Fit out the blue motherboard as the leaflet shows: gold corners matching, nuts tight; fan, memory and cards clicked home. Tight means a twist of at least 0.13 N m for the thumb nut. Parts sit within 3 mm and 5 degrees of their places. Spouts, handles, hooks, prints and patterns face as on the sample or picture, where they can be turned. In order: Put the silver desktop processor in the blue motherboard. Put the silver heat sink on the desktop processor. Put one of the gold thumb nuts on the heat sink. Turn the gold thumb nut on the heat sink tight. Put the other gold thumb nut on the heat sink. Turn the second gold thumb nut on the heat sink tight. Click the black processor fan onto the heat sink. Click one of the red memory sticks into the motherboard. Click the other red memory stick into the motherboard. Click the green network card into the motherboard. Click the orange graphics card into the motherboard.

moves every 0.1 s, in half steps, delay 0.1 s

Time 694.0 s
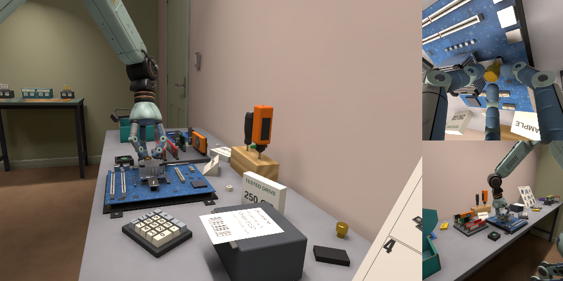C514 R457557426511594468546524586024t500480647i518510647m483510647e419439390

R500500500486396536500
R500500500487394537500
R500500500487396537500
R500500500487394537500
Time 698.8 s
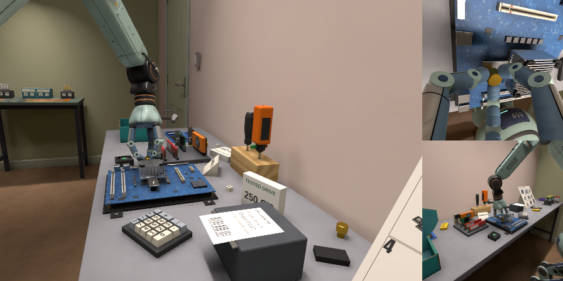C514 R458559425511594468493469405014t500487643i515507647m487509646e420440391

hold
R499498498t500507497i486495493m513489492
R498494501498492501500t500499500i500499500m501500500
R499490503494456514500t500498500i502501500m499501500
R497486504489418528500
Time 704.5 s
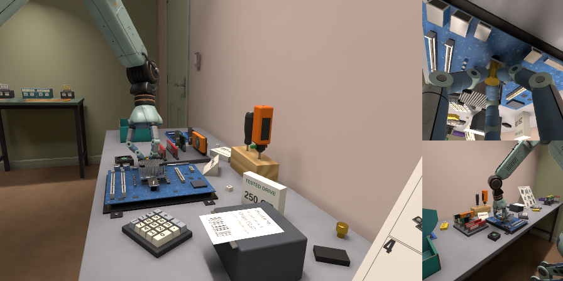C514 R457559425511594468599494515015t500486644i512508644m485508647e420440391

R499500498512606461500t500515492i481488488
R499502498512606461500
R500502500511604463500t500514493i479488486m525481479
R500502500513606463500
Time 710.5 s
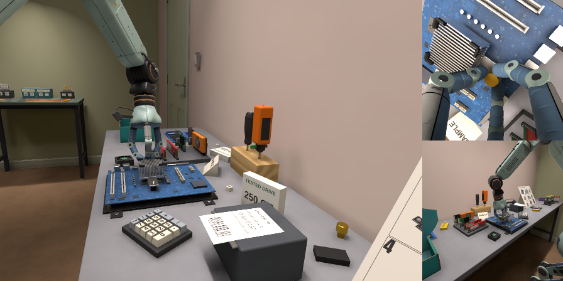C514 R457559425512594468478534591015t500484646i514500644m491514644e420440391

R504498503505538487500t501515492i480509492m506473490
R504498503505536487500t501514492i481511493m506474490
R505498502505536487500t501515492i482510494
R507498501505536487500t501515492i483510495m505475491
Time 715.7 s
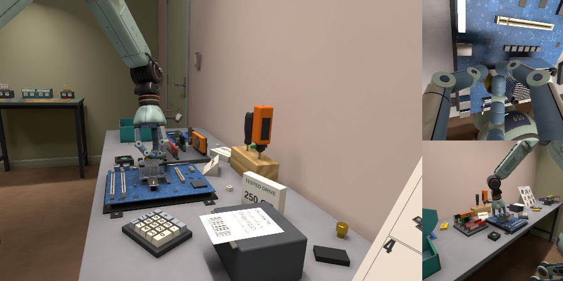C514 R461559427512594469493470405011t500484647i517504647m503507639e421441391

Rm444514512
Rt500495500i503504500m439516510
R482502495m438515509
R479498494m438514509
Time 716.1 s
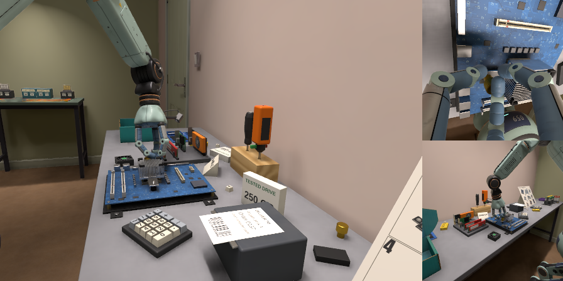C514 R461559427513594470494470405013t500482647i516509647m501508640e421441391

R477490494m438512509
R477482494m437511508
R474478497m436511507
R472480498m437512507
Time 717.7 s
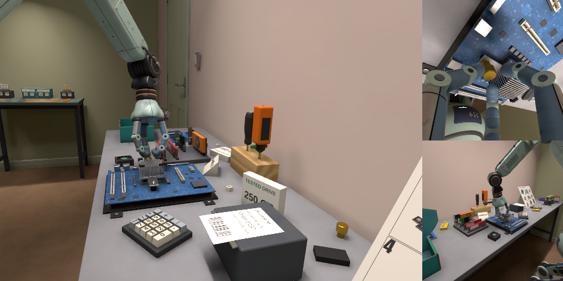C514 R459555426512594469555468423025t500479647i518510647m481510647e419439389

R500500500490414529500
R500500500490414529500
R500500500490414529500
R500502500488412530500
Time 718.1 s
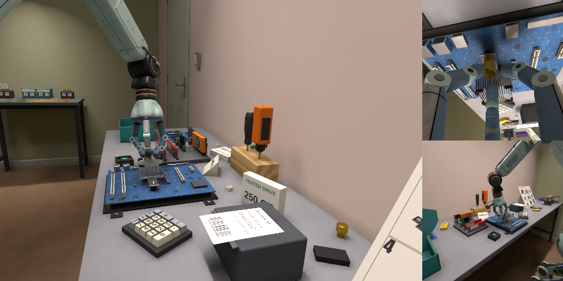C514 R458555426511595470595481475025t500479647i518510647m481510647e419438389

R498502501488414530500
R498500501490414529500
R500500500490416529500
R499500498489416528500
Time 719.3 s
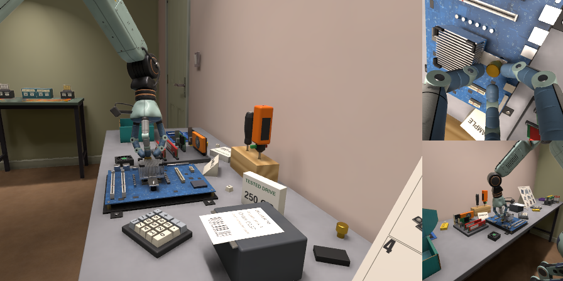C514 R458555426512594468490533594025t500479647i518510647m481510647e419439390

R498500501490414529500
R497500499490414529500
R499500498489414528500
R500502500489412528500
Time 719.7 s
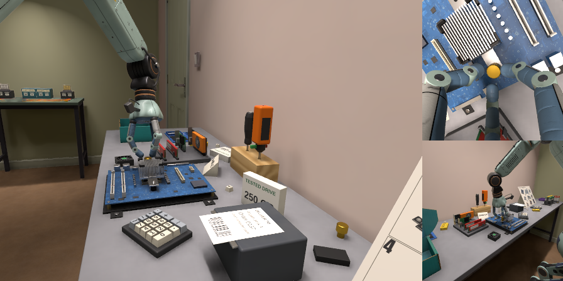C514 R458555426512594468424529558025t500479647i518510647m481510647e419439390

R498502501490414529500
R498500501488414530500
R500500500489414528500
R498500501490414529500
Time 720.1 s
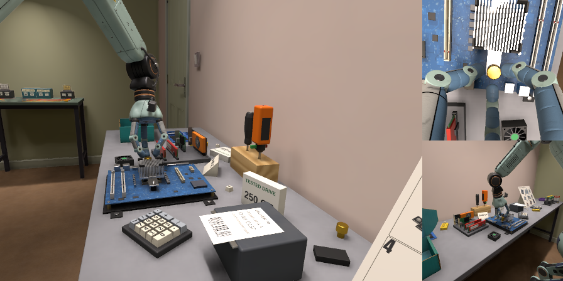C514 R458556426512594468401512498025t500479647i518510647m481510647e419439390

R497500499493438521500
R500500500495474509500
hold
R500500500500500500500
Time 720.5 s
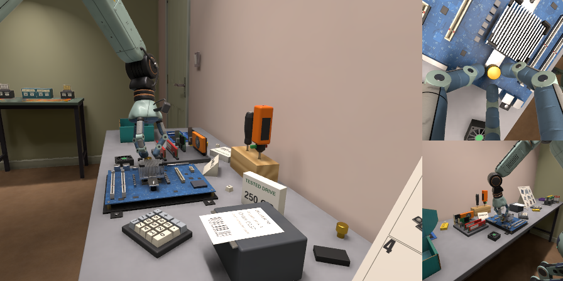C514 R457556426513594468407500462025t500479647i518510647m481510647e419439390

hold
R499500498498474510500
R499502498494440521500
R497502499494420528500
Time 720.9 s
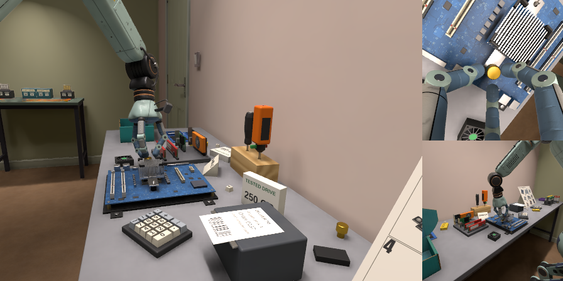C514 R457556426512594469414495450025t500479647i518510647m481510647e419438389

R498502501492416529500
R502504499492440520500
R503510496495474509500
R502514495
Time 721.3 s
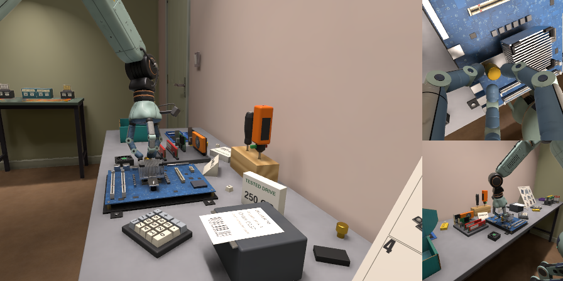C514 R457556426512595470450479416025t500479647i518510647m481510647e419438389

R502516495
R501512497
hold
hold
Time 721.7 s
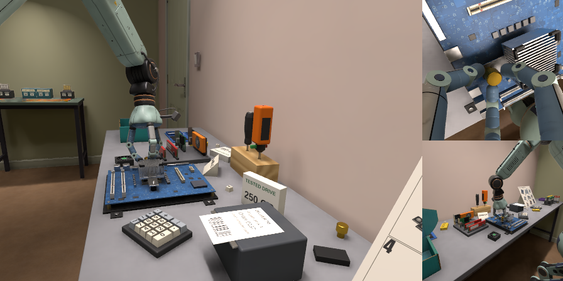C514 R458559425512595470451479416025t500479647i518510647m481510647e420439390

hold
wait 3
R500500500506544486500t500503500i497498500m503499500
R500500500511588472500t500503499i495497498m505498498
R500500500512606465500t500509496i487493494m513493494
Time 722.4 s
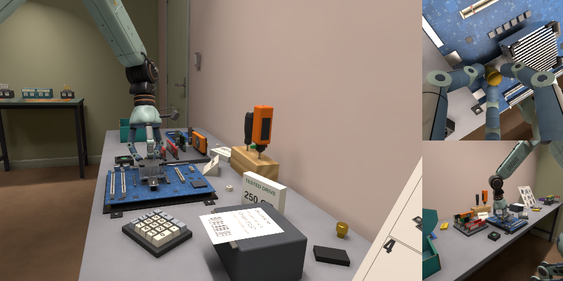C514 R457559425512595470432486428023t500481647i517509647m483510647e420439390

R500500500512604465500t500515492i479488487m520488488
R500500500514604464500t500518490i474486482m523485484
R500498500514606464500t500515492i476491485m518486487
R500498500513604467500t500512494i478497489m511485491
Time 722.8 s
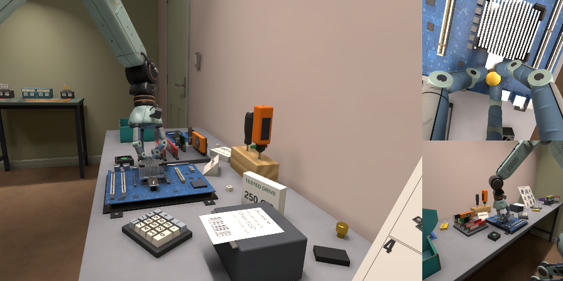C514 R458560425512595470401512497016t500484645i517502646m491512644e420439390

R500498500514608464500t500514493i475499487m511481489
R499496503514608464500t500516491i473500486m512476487
R500496504512606465500t500518490i474502486m511473486
R501496506514606464500i475504488m509471487
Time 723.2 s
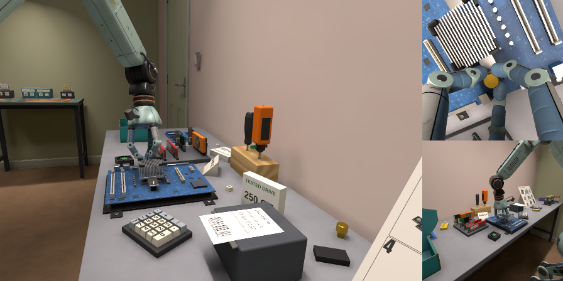C514 R457560424512595470434530569014t500484645i513498643m495516643e420439390

R504496507514604464500i477507489m506469487
R505494506514606464500i479510491m504468487
R508494507514606464500t501518489i481512493m502468488
R512492505514606464500t500516492i483499491m508481491
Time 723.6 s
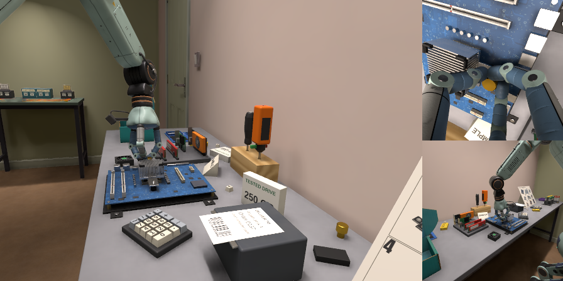C514 R456560424512595470510529595009t500486644i508496641m501515641e420439390

R512492503514606464500t500514493i485499492m505482493
R512494501514608464500i485500493m500485497
R509494500514606464500t500512495i487503495m494489502
R508496498514606464500t500510496i490506498m489493505
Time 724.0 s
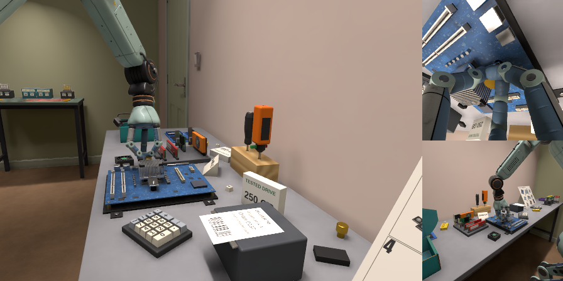C514 R456559425511595470580509559008t500487645i508493640m510507634e420439390

R507500496514606464500t500507497i493507500m488494506
R509502496512606465500t500505498i495509501m486496507
R507502492512606465500t500504499i497510503m484497509
R505500491512606465500t500503499i498510503m483497509
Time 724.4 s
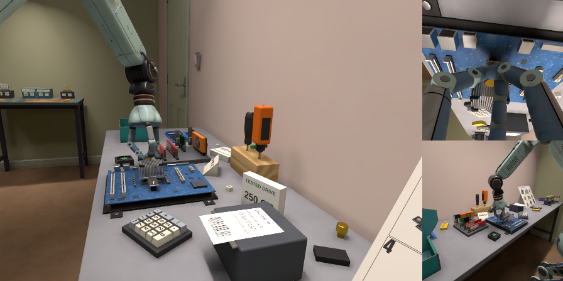C514 R457559426512595470597483485007t500486645i509494641m509507635e420439390

R502500490512608465500t500502499i499510503m483498509
R499502489512608465500t500502500i499510503m482498509
R498500487512608465500t500501500i502512503m480499509
R496500487513606467500t500498500i507510504m479506511
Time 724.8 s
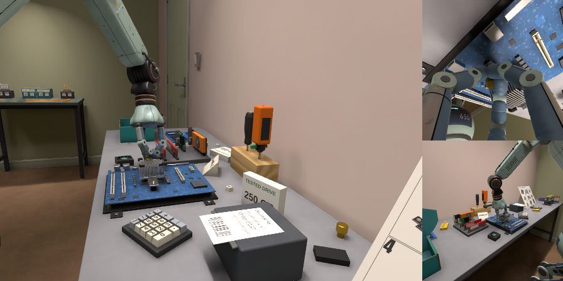C514 R458559427512595470551468420008t500486646i509493642m509506636e420440391

R495500485512598470500t500499500m475508513
R490500485506560481500m471510513
Rm466512515
Rm461514516
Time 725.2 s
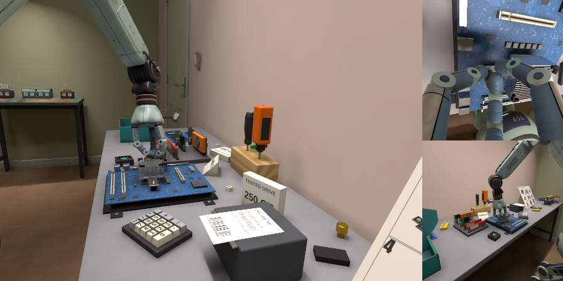C514 R459559426512595471494472404011t500484647i519502646m507500635e420439390

R497498499500500500500i497502500m456515516
Ri497502500m451517516
Ri496504500m449518514
Rm448519513
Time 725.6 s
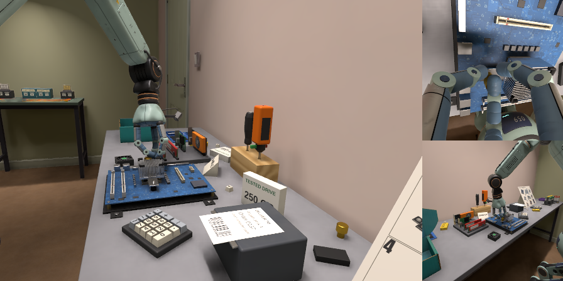C514 R461558427513595472493472404007t500484647i516505647m501502639e420439390

Rm446520512
Rt500498500i501502500m442521511
R483504493t500495500i504503500m439522510
R480502492
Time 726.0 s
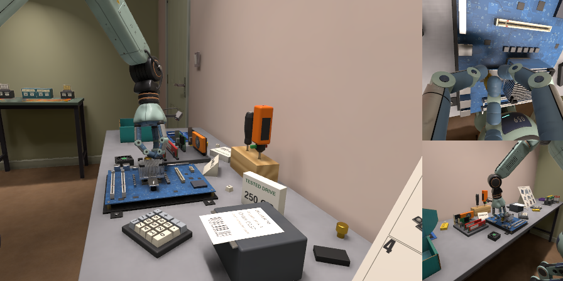C514 R461558427513595472493473404008t500483647i514508647m499503640e420439390

R480496492m440521509
R479488493
R482488491i501500500
R495494494m477512502
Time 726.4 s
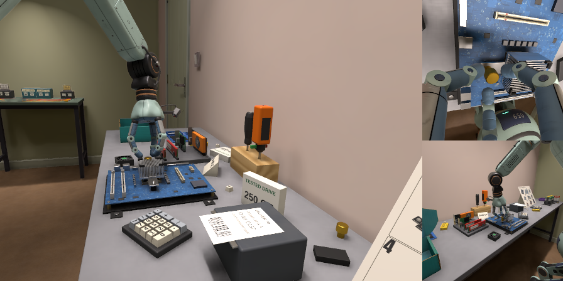C514 R459555426513595471493472404042t500479647i518511647m456515651e419438389

R503492501m525494498
Rm536490497
R500498500m530491496
hold
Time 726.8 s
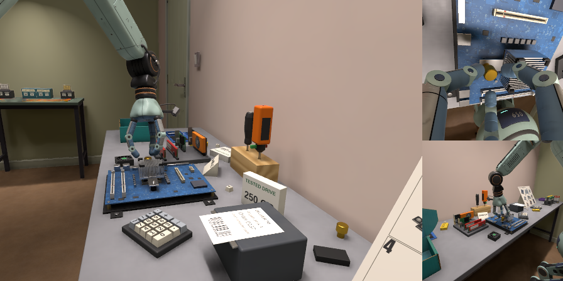C514 R459554426512595471494472404033t500479647i518510647m472514649e419438388

hold
hold
R498500501496464511500
R498500501491428522500
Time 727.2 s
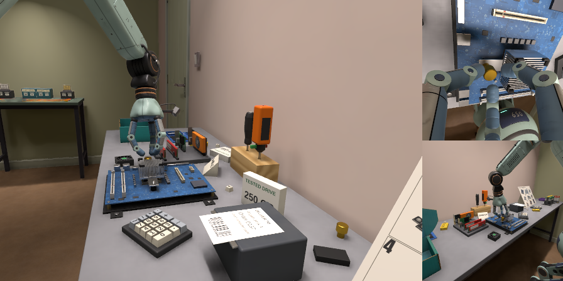C514 R459554426512595471497471404026t500479647i518510647m481511647e419437388

R500502500489414528500
R500502500489414528500
R499502498489412528500
R497500499490412529500
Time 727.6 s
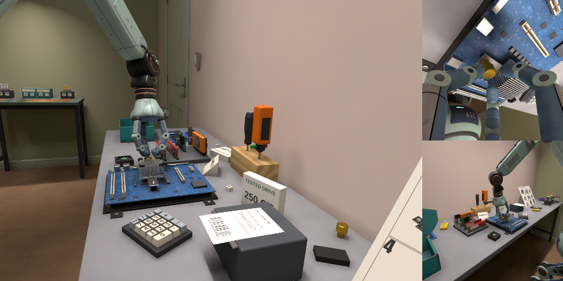C514 R459555426512595471559470425026t500479647i518510647m481511647e419437388

R498500501490414529500
R501500502489414528500
R500502500489414528500
R500502500489414528500
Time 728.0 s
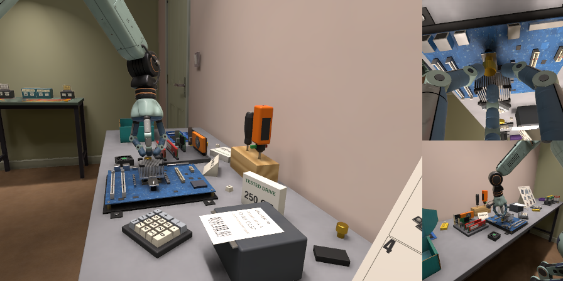C514 R458555426511595471597483481026t500479647i518510647m481511647e419438388

R500500500491414527500
R498500501491414527500
R497500499489412528500
R497502499487412529500
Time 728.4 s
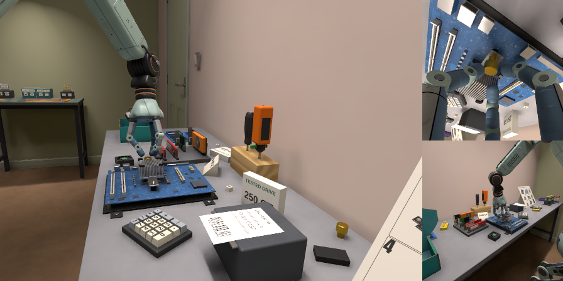C514 R458555426511595471593500536026t500479647i518510647m481511647e419438388

R500502500489414528500
R500502500489414528500
R500500500489414528500
R498500501489412528500
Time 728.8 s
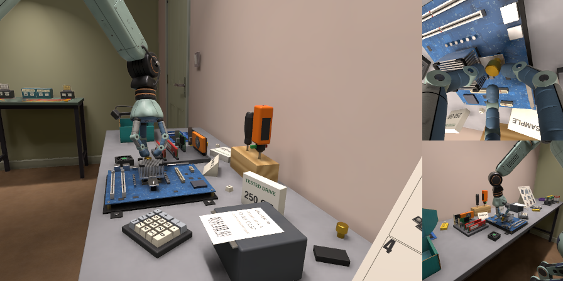C514 R458555426511595470542523588026t500479647i518510647m481511647e419438388

R498502501489414528500
R500502500489414528500
R500500500489412528500
R500500500489412528500
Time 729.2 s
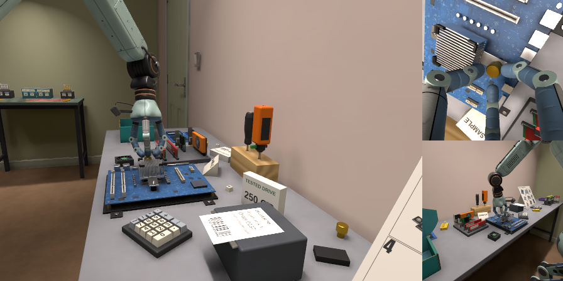C514 R458555426511595470476532592026t500479647i518510647m481511647e419438389

R498500501488414526500
R498502501488412526500
R500502500489414528500
R499500498489412528500
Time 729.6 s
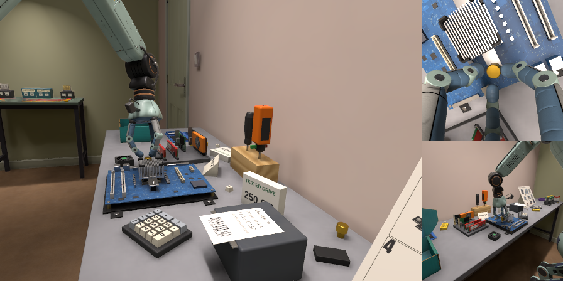C514 R458555426513594469420528553026t500479647i518510647m481511647e419438389

R499500498489414528500
R498500501489414528500
R498502501489414528500
R498502501490420525500
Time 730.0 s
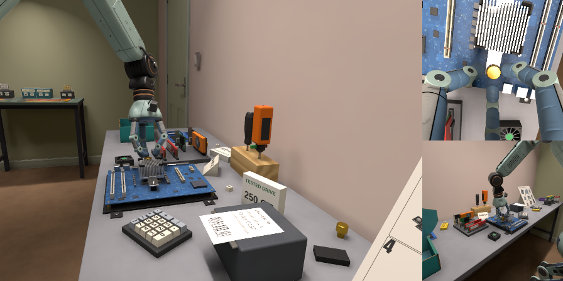C514 R457555426513594470401511491026t500479647i518510647m481511647e418438389

R500500500494450516500
R500500500498482505500
R500500500
hold
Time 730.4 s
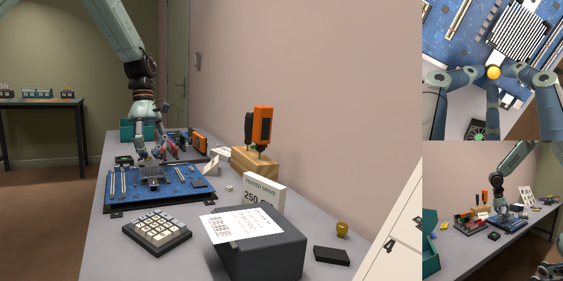C514 R457556426513595470408501461026t500479647i518510647m481511647e418438389

R500500500501494502500
R500500500496464511500
R500500500493432521500
R500500500491418527500
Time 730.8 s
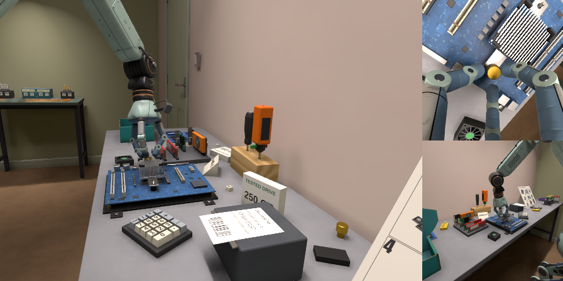C514 R457556426514595471417495445026t500479647i518510647m481511647e418438388

R500502500490422525500
R501506497494450516500
R500512496498480505500
R502516495
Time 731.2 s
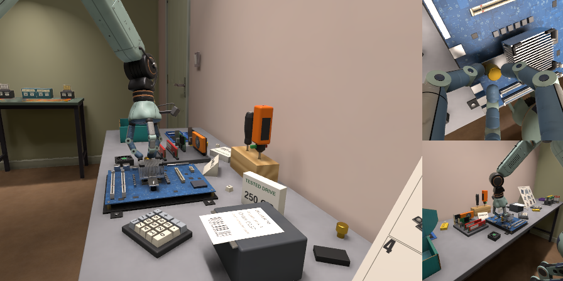C514 R457557426513595472451482415026t500479647i518510647m481511647e418438388

R503516496500500500500
hold
R499502498
hold
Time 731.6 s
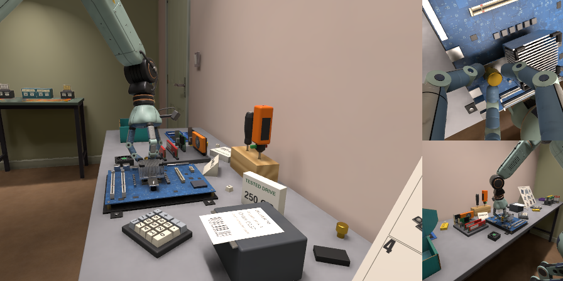C514 R458559425513595472452482414026t500479647i518510647m481511647e419439389

R500500500
hold
R500500500501508497500t500505500i496498500m505497500
R500500500505544488500
R500500500511582477500t500502500i498499500m502499500
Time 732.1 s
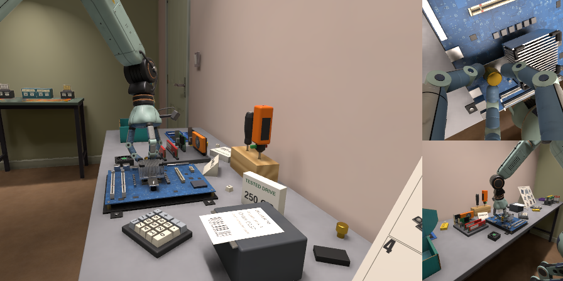C514 R458559425513595472449482416024t500480647i518510647m482510647e419438389

R500500500514602469500t500504497i493496496m506496496
R500500500515608466500t500511494i485492491m514492491
R500500500514606469500t500514492i480490488m518489488
R500500500514608469500t500514493i479492488
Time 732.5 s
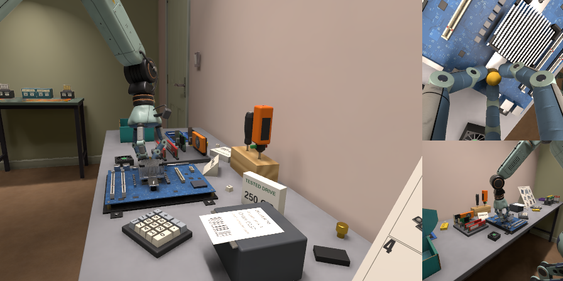C514 R458559425513595472406503467017t500484646i517507646m487509645e419438389

R498498501514606469500t500511494i480497490m512487492
R498498501515606466500t500513493i477498488m512483490
R498498501515608466500t500516492i474499487m512480489
R499498503514602469500t500518490i472501486m512476487
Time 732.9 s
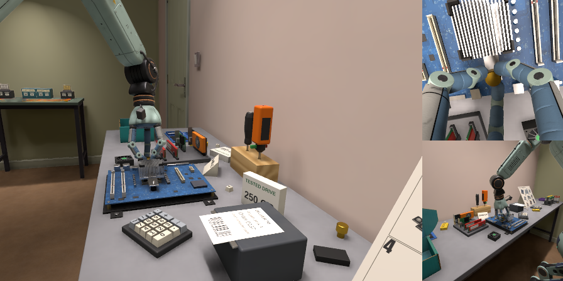C514 R458559425513595472414525544016t500485645i517500644m492514644e420439389

R500498504511578477500t500519489i474503487m510473487
R501496506507552483500i476506489m508471487
R504496507505540488500t501519489i477509490m506469487
R504496507505536488500t501519489i478510492m505468488
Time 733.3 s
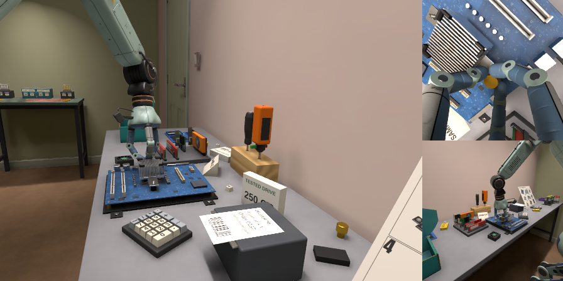C514 R457560424513595472458531585013t500485645i512497642m495516643e419438389

R505496506505534488500t501519489i479512492
R503500501499494503500t501519489i480514493
hold
hold
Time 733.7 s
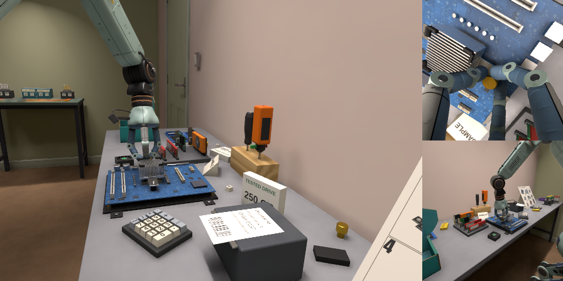C514 R456560424512595472472530591011t500485645i510501643m495515643e419438389

Rt501519489i486498492m505470488
Rt501519489i489495493
R506500499499502498500t501521488i488488491m504470489
R506500499501518493500t501521487i488488490
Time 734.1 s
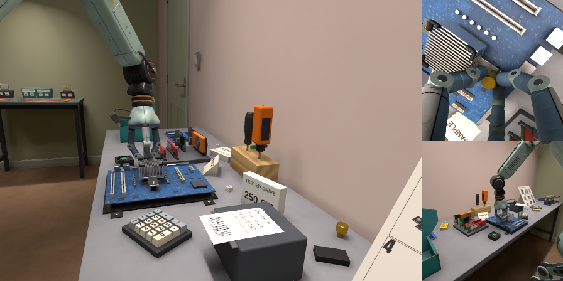C514 R456560425512595472468530590013t500484646i506510643m494514643e419439389

R506500499504532489500t501520488i487489490
R505500497503524492500t501521488i486490490
Rt501522487i485491489m502471490
Rt502523487
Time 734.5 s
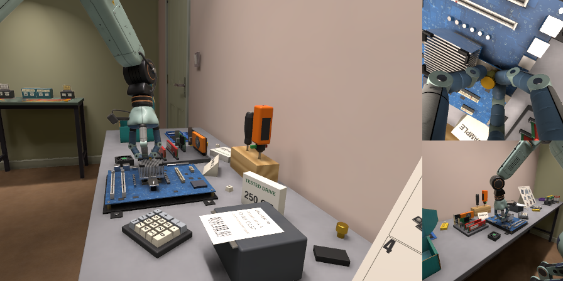C514 R456560425512595472484530594011t500483646i507508642m496513642e419439389

Rt502523487m502472490
R507498496501506497500t502522487i484491489
R507498496505528491500t502522487
R507498496506552484500t502523486
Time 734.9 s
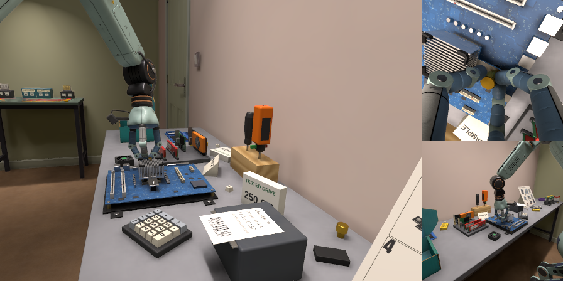C514 R456560425512595472490529595011t500483646i506508642m496513642e419439389

R509498496506562481500t502523487i484492489m501472491
R508496494507566479500t502522487i483493488
R510496493507568479500t500518490i486490489m511483489
R510496493507566479500
